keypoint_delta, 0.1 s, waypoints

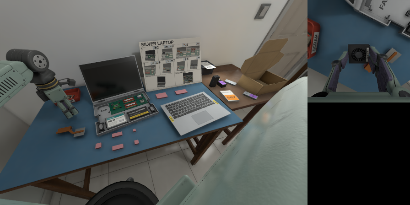R -412 390 357, -5 100 5, 76 7 -65, 52. Base. Head -38 44. Camera 462, 0 69 72, 100 0 0

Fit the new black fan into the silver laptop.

R529502510509499501493499500 B500500500
